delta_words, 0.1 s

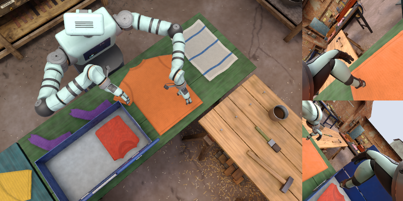R -125 1138 382, 26 94 -21, 77 -33 -55, 66, tips 12 0 104, 18 78 105, 3 78 105. L 221 1341 449, 0 100 0, -69 0 73, 66, tips 13 0 104, 18 -79 105, 4 -78 105. Base. Camera 1470, 2 95 31, 100 -2 0

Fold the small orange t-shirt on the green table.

R right 12 down 25 away 38 tipaway 2 ccw 2 tipleft 2 close 1t500500500i500500500m500500500 L right 17 down 9 away 1 ccw 1 close 1t500500501i500500500m500499500 B500500500
